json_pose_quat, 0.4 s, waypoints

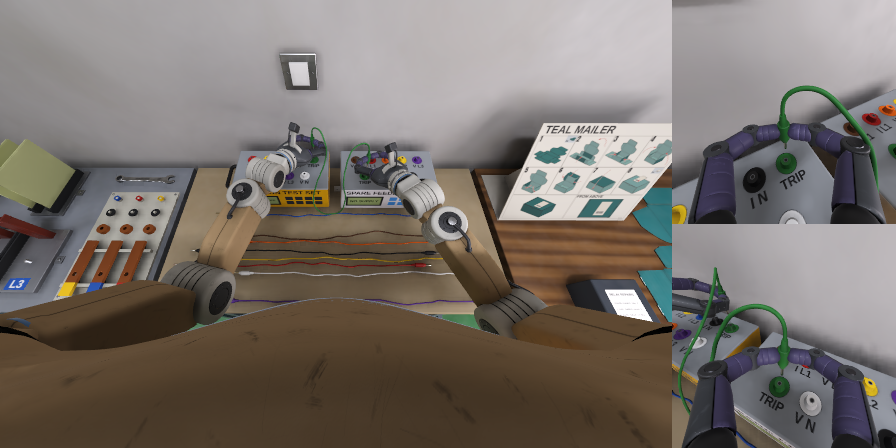R 541 -90 187, 85 40 -35, 43 -90 1, 6, tips 0 -12 129, 0 11 130. L 608 66 185, 85 -39 -35, -42 -91 -2, 6, tips 0 12 130, 0 -11 130. Base. Head 0 63. Camera 79 -1 671, 45 0 -89, 0 -100 0
{"right": {"position": [0.541, -0.090, 0.187], "rotation": [0.120, -0.801, -0.183, -0.557], "gripper": 0.006, "thumb": [0.000, -0.012, 0.129], "index": [0.000, 0.011, 0.130]}, "left": {"position": [0.608, 0.066, 0.185], "rotation": [0.113, 0.802, -0.184, 0.557], "gripper": 0.006, "thumb": [0.000, 0.012, 0.130], "index": [0.000, -0.011, 0.130]}, "base": [0.000, 0.000, 0.000], "head": [0.000, 1.099]}

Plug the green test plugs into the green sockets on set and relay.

{"right": {"position": [0.544, -0.089, 0.181], "rotation": [0.122, -0.801, -0.179, -0.558], "gripper": 0.000, "thumb": [0.000, -0.003, 0.124], "index": [0.000, -0.005, 0.121]}, "left": {"position": [0.609, 0.065, 0.180], "rotation": [0.123, 0.801, -0.181, 0.557], "gripper": 0.000, "thumb": [0.000, 0.002, 0.124], "index": [0.000, 0.006, 0.120]}, "head": [-0.003, 1.097]}
